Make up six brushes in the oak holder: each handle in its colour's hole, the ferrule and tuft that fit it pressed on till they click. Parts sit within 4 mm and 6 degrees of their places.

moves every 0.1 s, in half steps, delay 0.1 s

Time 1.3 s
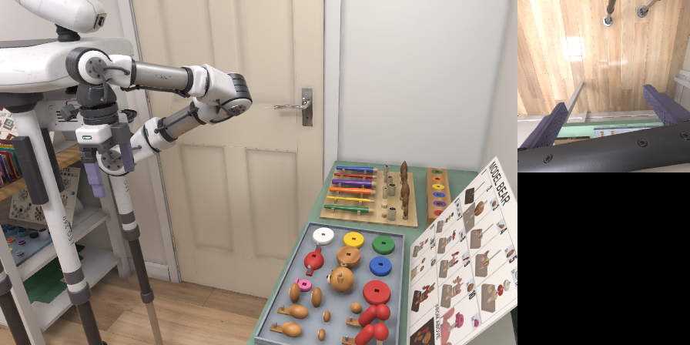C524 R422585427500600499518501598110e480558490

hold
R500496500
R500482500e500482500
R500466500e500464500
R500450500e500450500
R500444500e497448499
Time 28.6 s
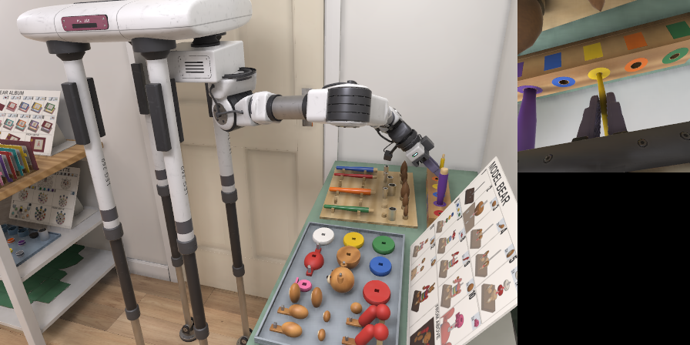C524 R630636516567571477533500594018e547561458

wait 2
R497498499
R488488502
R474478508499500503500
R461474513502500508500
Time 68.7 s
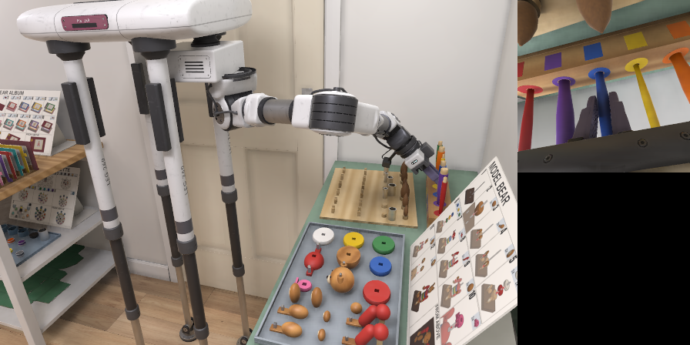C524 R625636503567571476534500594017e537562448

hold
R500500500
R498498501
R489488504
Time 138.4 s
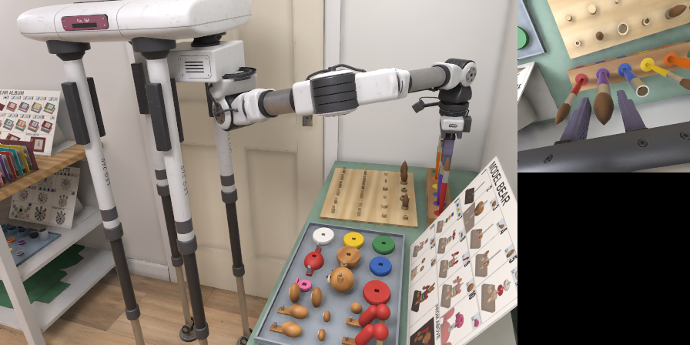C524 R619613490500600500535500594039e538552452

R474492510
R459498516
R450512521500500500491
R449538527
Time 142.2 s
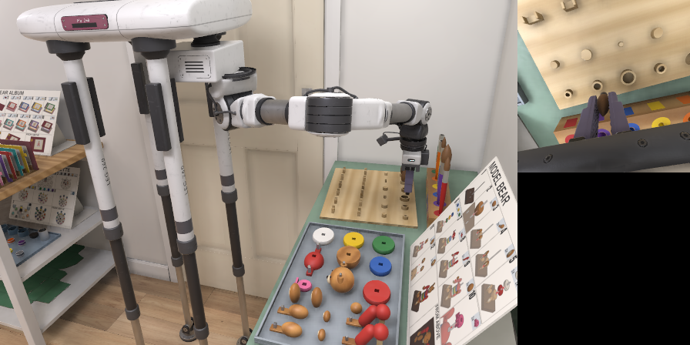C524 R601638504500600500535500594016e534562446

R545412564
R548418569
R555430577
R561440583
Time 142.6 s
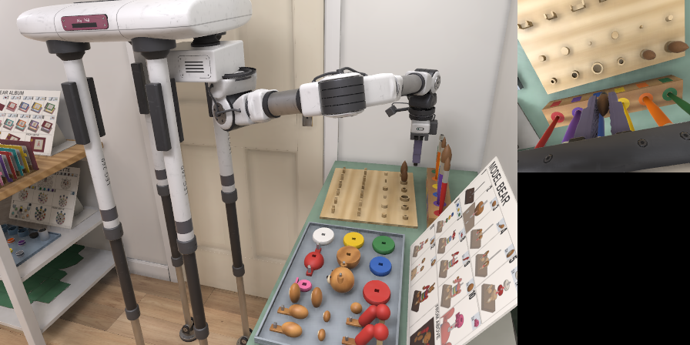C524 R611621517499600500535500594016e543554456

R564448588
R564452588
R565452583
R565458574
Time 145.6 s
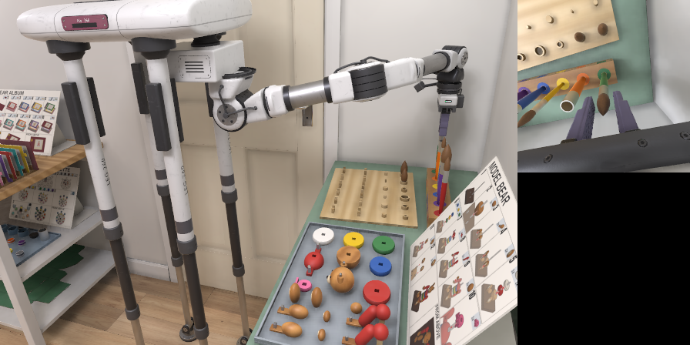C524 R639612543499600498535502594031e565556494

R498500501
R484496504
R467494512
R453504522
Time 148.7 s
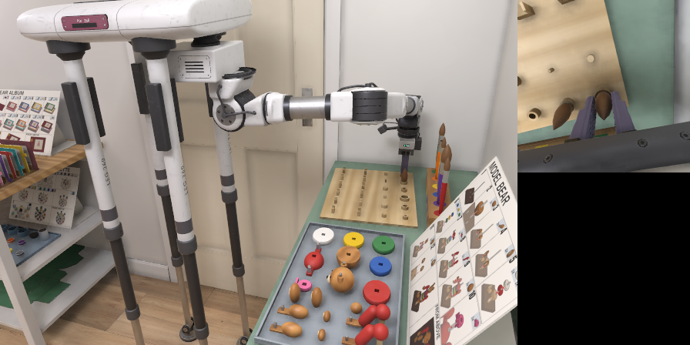C524 R617650556500600500534500594022e564570487

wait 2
R499486498
R501466497
R502442492
R506424485
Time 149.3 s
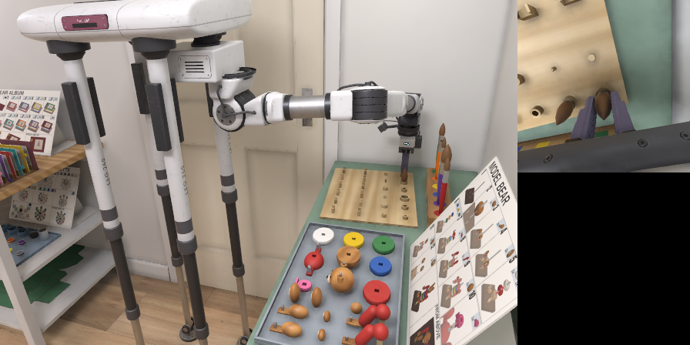C524 R617648556500600500534500594022e564568486

R510408476
R513402470
R517402461
R521406451500500500500
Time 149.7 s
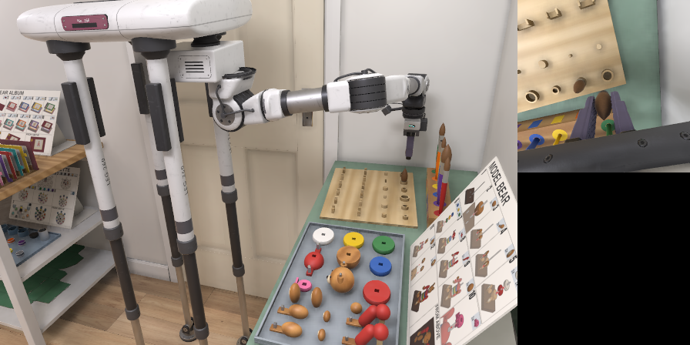C524 R618630552500600500534500594022e562559483

R524412441
R529420433
R535430432
R541440438
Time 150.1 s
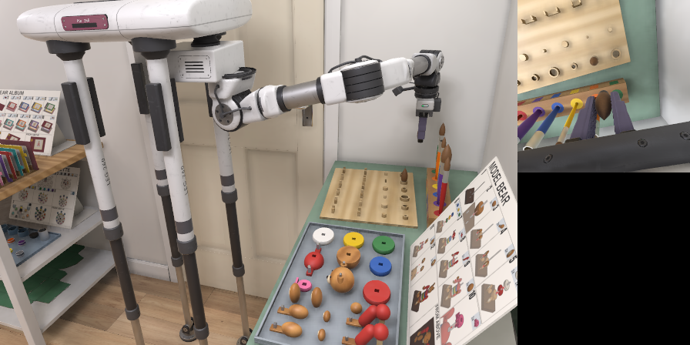C524 R623612541500600500534500594021e558552478

R543464450
R542486465
R533504481
R518510492
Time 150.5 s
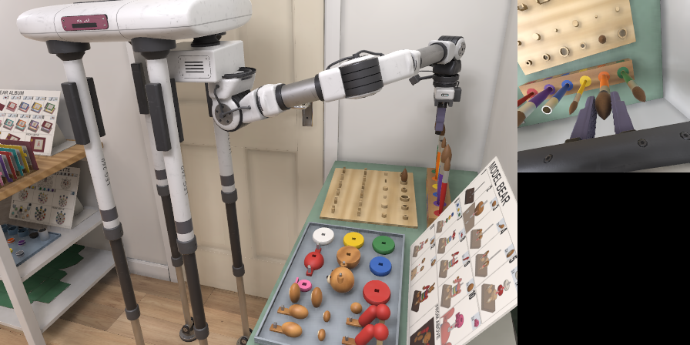C524 R631604531500600501535500594021e558550479

R508508498
R502504499
hold
hold
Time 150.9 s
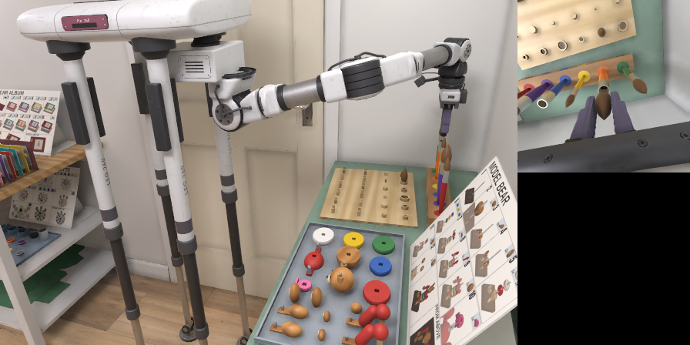C524 R634605529500600500534500594021e559551480

hold
R500506500
R501514502
R501520502
R501520502
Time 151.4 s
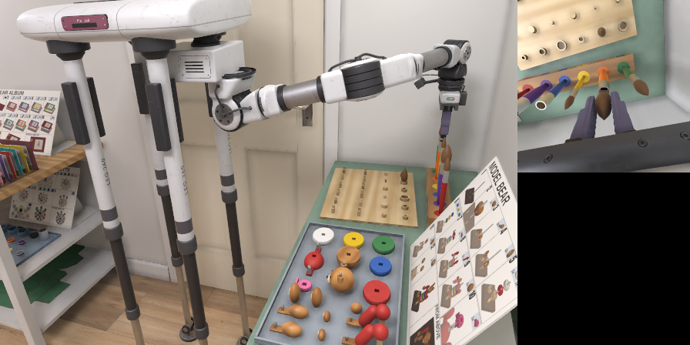C524 R634607530500600500535500594021e559552480

R500520500
R500522500
R500520500
R500518500
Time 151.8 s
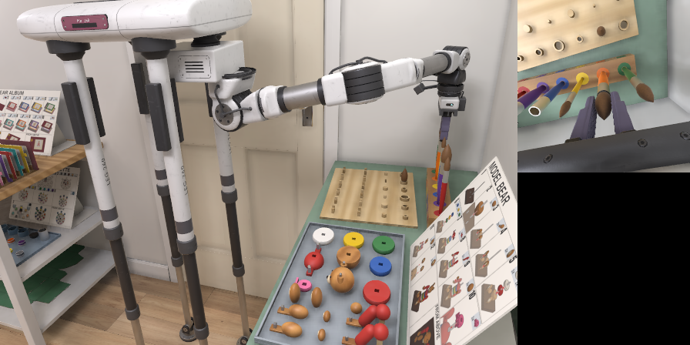C524 R634611530500600500535500594021e559554480

hold
hold
R502508499
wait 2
R502504499
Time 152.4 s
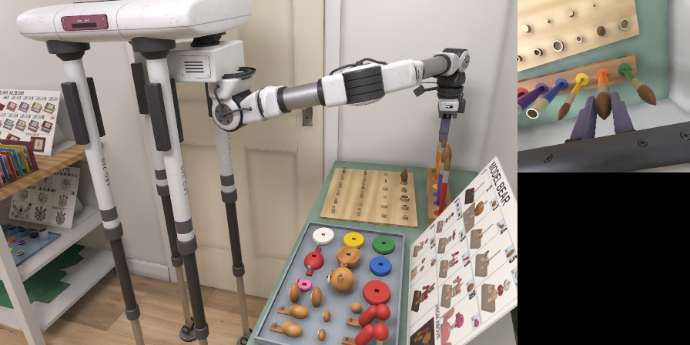C524 R634612530500600500535500594021e559554479

R502502499500500500515
R502500499500500500514
hold
hold
hold
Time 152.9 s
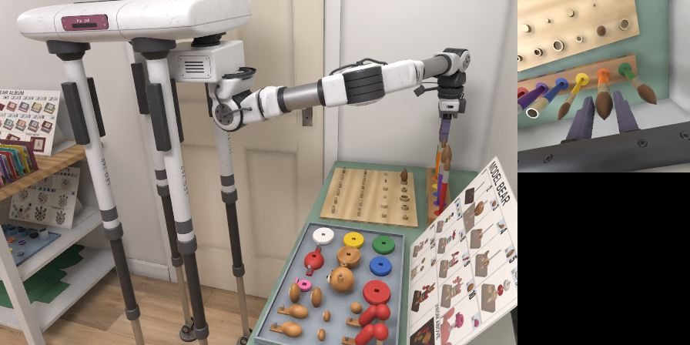C524 R634612529500600500535500594036e559555480

hold
R497498502
R485496506
R468494513
R454506519
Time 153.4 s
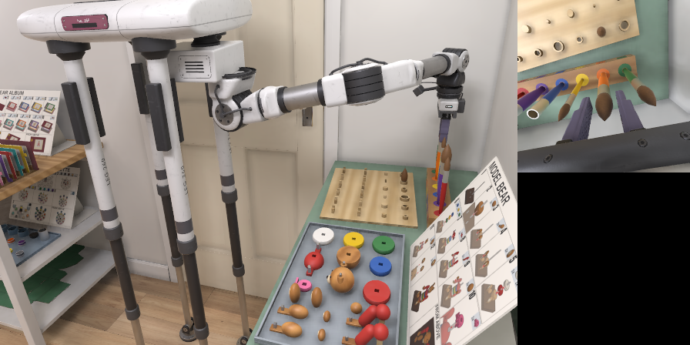C524 R633612530500600500535500594035e559554479

R445526529500500500497
R443558533
R446584538500500500507
R449596536
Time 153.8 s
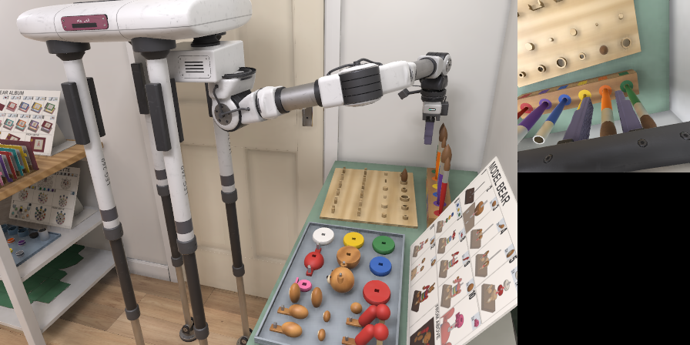C524 R623617535500600500535500594032e556554474

R454592533
R465574524e504524500
R478554517
R489528509
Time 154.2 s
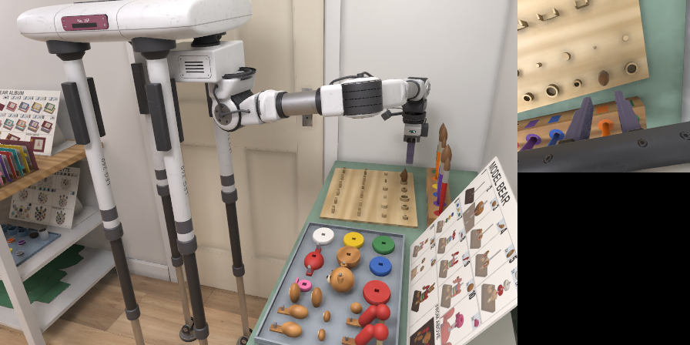C524 R614635542500600500535500594032e557561473

hold
hold
hold
hold
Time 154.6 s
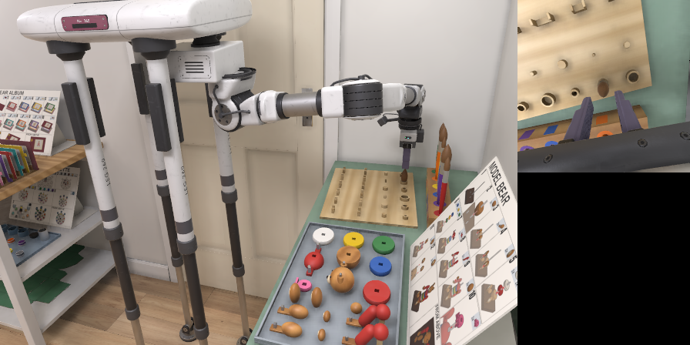C524 R612639543500600500535500594032e557562473

hold
R500514500
R500530500
R499546498
R500550500
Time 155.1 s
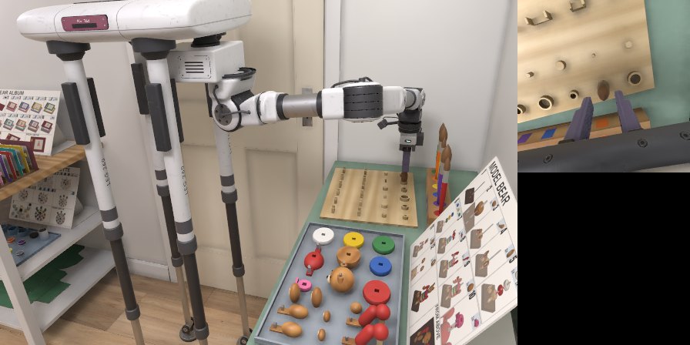C524 R612642542500600500535500594032e558563473

R500544500
R500534500
R500518500
hold
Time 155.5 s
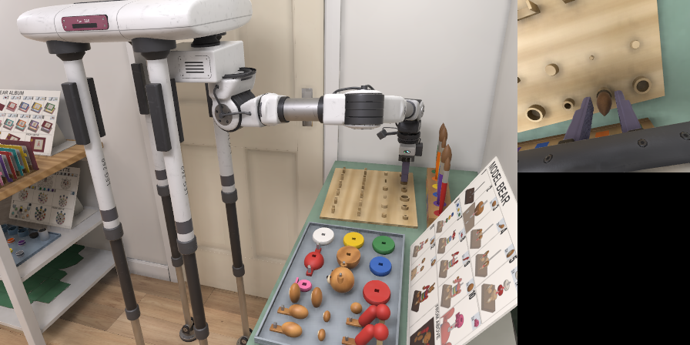C524 R612650542500600500534500594032e559568474

hold
R500500500500500500468
hold
hold
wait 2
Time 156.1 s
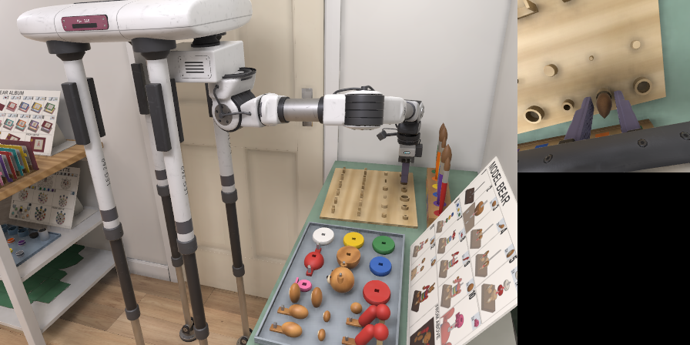C524 R612651542500600500534500594024e559568474

hold
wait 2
R500482500
R501462497
R502436487
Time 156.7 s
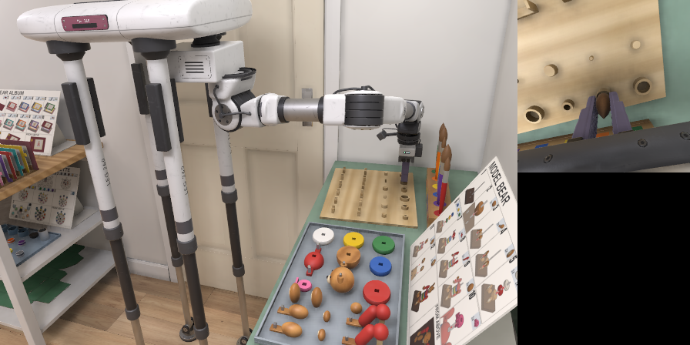C524 R612650542500600500534500594018e558568474

R502418476
R505404460
R505400449
R507402436
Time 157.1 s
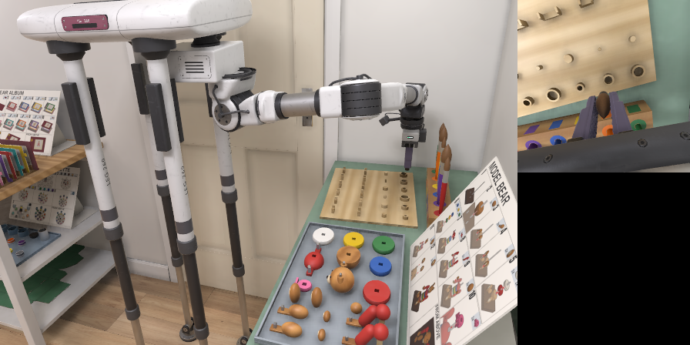C524 R613635538500600500535500594018e555560470

R510410425
R512420415
R514428407
R519436407
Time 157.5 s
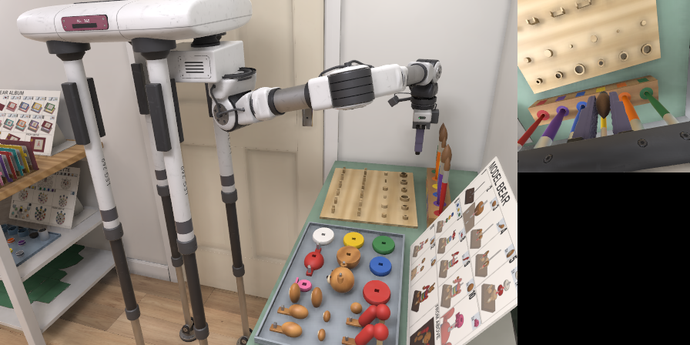C524 R615616524500600500535500594018e548551463

R524446413
R532466431
R539484451
R534502474
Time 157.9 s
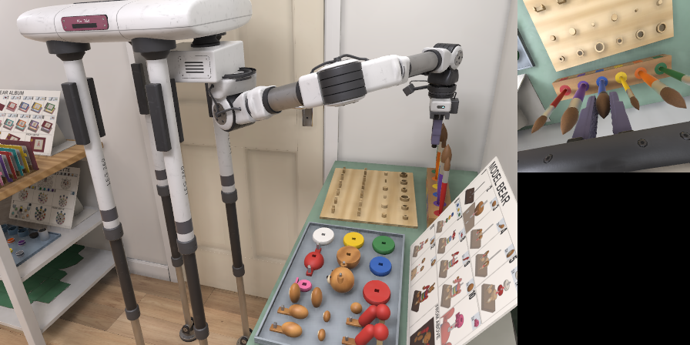C524 R619605507500600501535499594018e543548458

R522510490
R510508497
hold
hold
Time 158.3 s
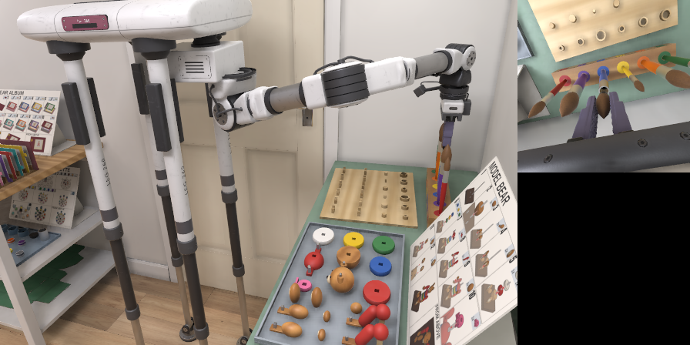C524 R624606503500600500535500594018e545550460

hold
R500508500
R499514503
R499520503
R501520502
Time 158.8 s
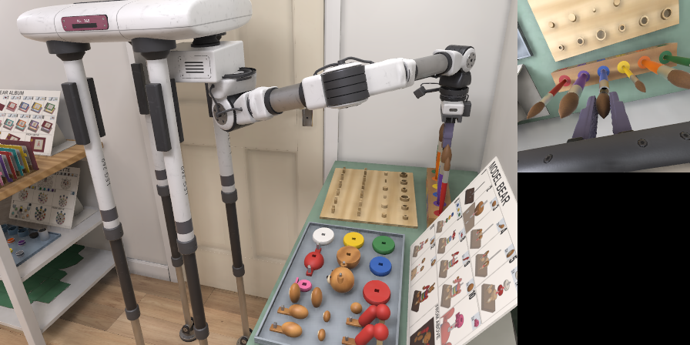C524 R624607503500600500535500594018e545550460

R500522500
R500522500
R500520500
R500518500
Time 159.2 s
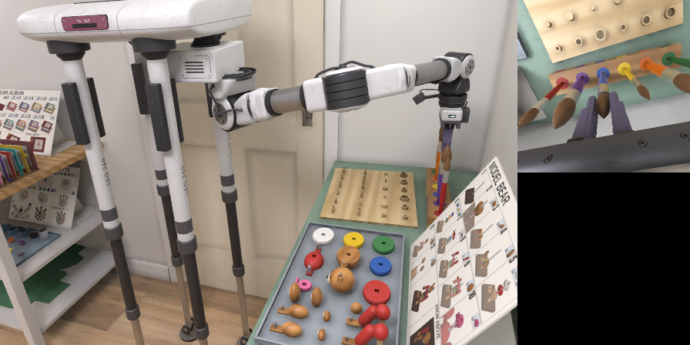C524 R624612503500600500535500594018e545552459

R500512500
hold
hold
R500506500
R500502500500500500514
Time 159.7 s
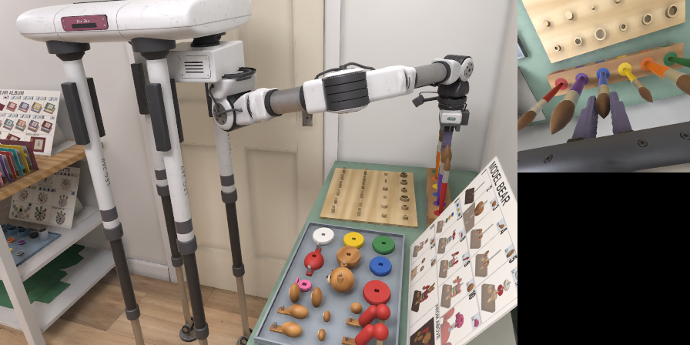C524 R624613503500600500535500594018e546553459

hold
hold
hold
hold
hold
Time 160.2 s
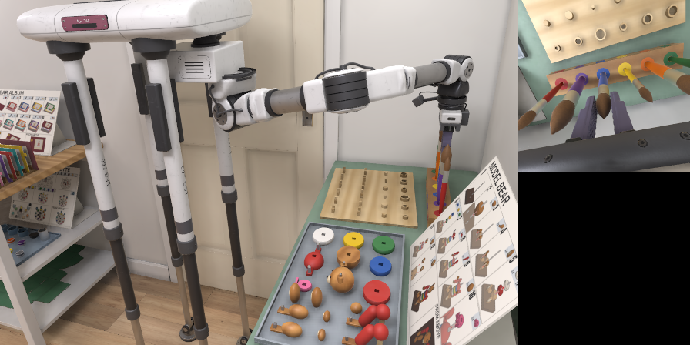C524 R624613503500600500535500594028e545553459

R500496500
R500478500
R500458500
R500436500
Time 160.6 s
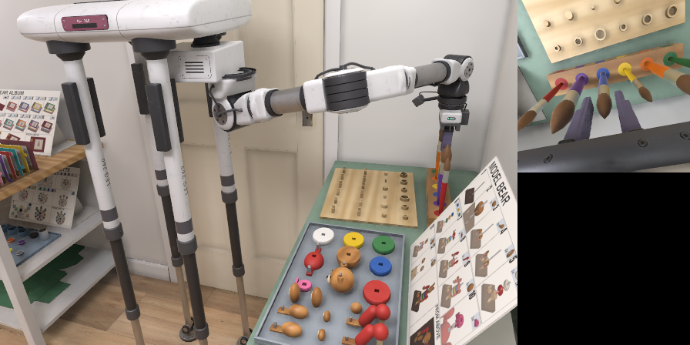C524 R624612503500600500535500594032e545552459

R500420500500500500540
R500412500500498500540
R500410500500498500540
R500424500500500500540
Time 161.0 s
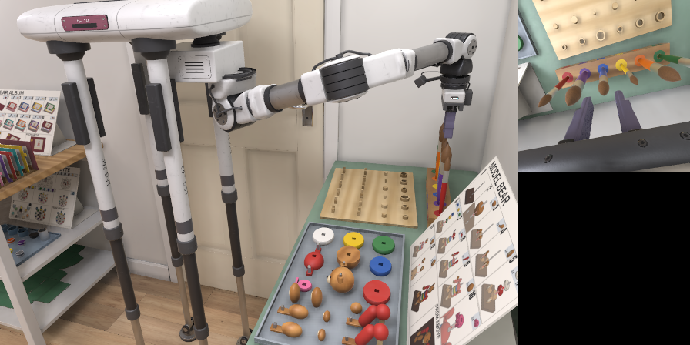C524 R624597503500600500534500594032e545546461

R500440500500500500540
R500466500501500502540
R500486500501500502540
R500500500498500501537
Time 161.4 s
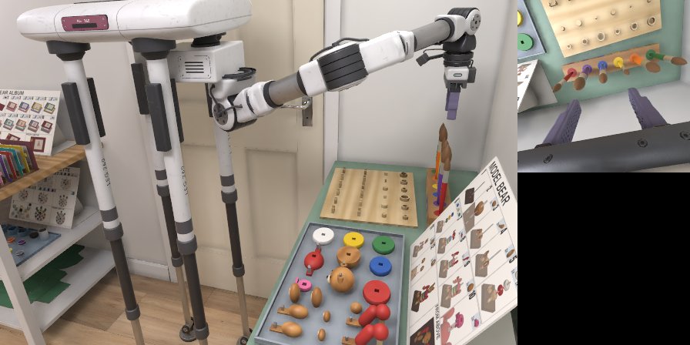C524 R624584503500600500534499594073e544541464

hold
hold
hold
hold
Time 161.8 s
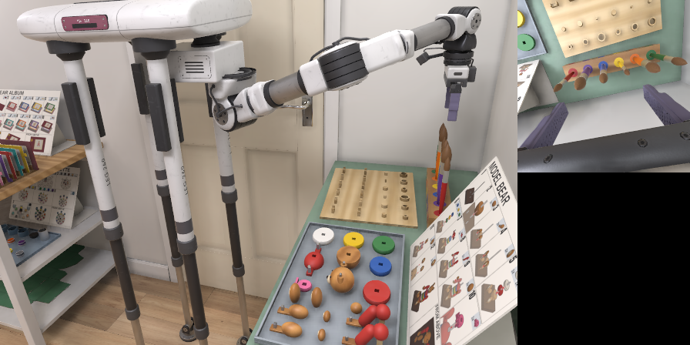C524 R624584503500600500534500594110e544541464

hold
hold
hold
hold
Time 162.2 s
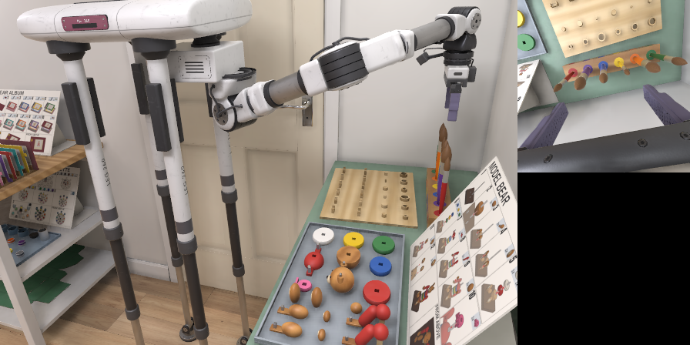C524 R624584503500600500534500594110e544541464

hold
hold
hold
hold
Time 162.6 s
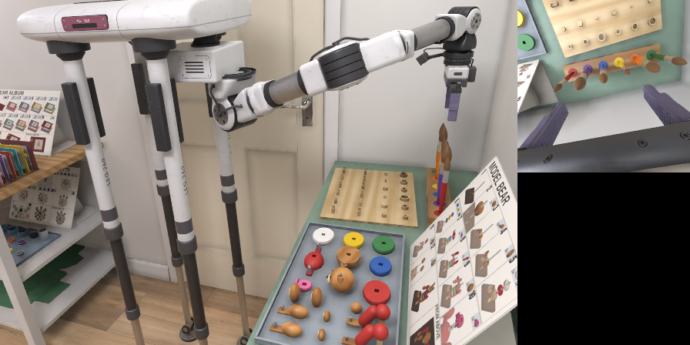C524 R624584503500600500534500594110e544541464

done
